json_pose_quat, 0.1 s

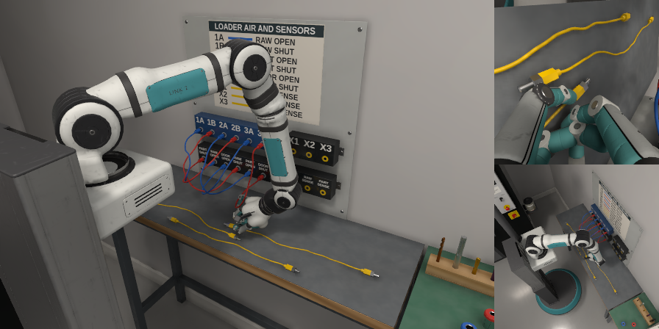R 478 -38 906, -1 73 -68, 94 25 25, 21, tips 0 -14 145, -14 4 120, 15 22 108, -9 12 147, 20 7 92. Base. Camera -322 -642 1646, 73 51 -46, 56 -83 -4
{"arm": {"position": [0.478, -0.038, 0.906], "rotation": [0.232, -0.521, -0.754, -0.325], "gripper": 0.021, "thumb": [0.000, -0.014, 0.145], "index": [-0.014, 0.004, 0.120], "middle": [0.015, 0.022, 0.108], "ring": [-0.009, 0.012, 0.147], "little": [0.020, 0.007, 0.092]}, "base": [0.000, 0.000, 0.000]}

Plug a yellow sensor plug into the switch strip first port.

{"arm": {"position": [0.478, -0.034, 0.899], "thumb": [0.000, -0.013, 0.145], "index": [-0.015, 0.005, 0.118], "middle": [0.016, 0.022, 0.108], "little": [0.020, 0.007, 0.093]}}
